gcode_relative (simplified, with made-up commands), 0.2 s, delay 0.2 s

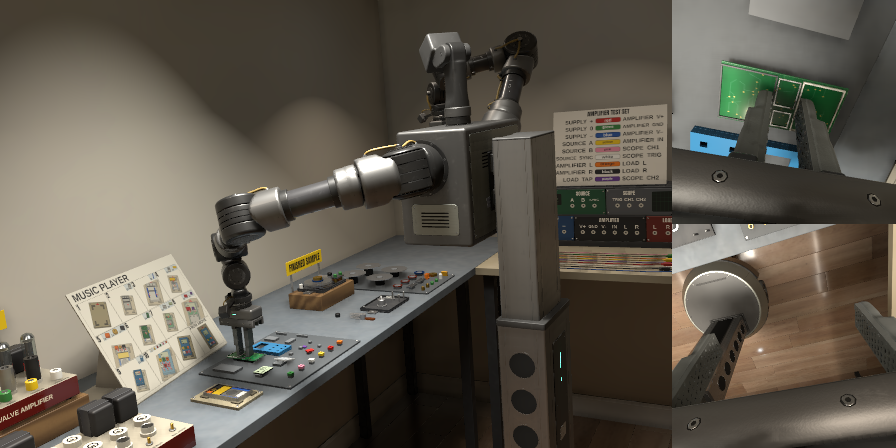R 305 -465 436, 0 0 -100, 0 -100 0, 110. L 546 325 24, 0 0 -100, 100 4 0, 21. Base. Camera -643 1603 623, 55 -82 -16, -83 -55 -9

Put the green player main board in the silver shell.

T2 G91 G1 X-10.4 Y18.6 Z12.0 A0.0 B0.0 C0.0 S19.3
